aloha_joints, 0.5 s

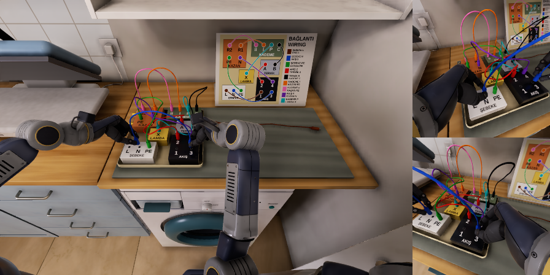R joints -62 37 51 105 -5 -83 14, 506 47 992, 4 57 -82, 100 0 5, 0, tips 15 36 125, 16 58 127, 6 45 63, -10 43 56, -22 42 51. L joints 78 77 -93 101 93 -40 26, 513 239 992, 5 -57 -82, -100 0 -6, 1, tips 15 -36 125, 16 -59 127, 7 -44 68, -10 -42 60, -22 -40 55. Torso joints 590. Base. Head 0 48. Camera 112 2 1450, 67 0 -75, 0 -100 0
[1.370, 1.348, -1.621, 1.756, 1.628, -0.693, 0.450, 0.01, 0.015, -0.036, 0.125, 0.016, -0.059, 0.127, 0.007, -0.044, 0.068, -0.010, -0.042, 0.060, -0.022, -0.040, 0.055, -1.075, 0.649, 0.890, 1.832, -0.080, -1.443, 0.253, 0.00, 0.015, 0.036, 0.125, 0.016, 0.058, 0.127, 0.006, 0.045, 0.063, -0.010, 0.043, 0.056, -0.022, 0.042, 0.051, 0.590, 0.000, 0.000, 0.000, 0.000, 0.839]

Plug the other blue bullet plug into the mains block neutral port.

[1.358, 1.332, -1.642, 1.740, 1.602, -0.686, 0.450, 0.00, 0.016, -0.046, 0.122, 0.018, -0.049, 0.124, 0.007, -0.044, 0.065, -0.011, -0.043, 0.056, -0.022, -0.041, 0.053, -1.089, 0.609, 0.900, 1.825, -0.064, -1.393, 0.255, 0.00, 0.018, 0.048, 0.121, 0.017, 0.046, 0.123, 0.006, 0.044, 0.064, -0.010, 0.043, 0.056, -0.022, 0.042, 0.051, 0.590, 0.000, 0.000, 0.000, 0.000, 0.839]
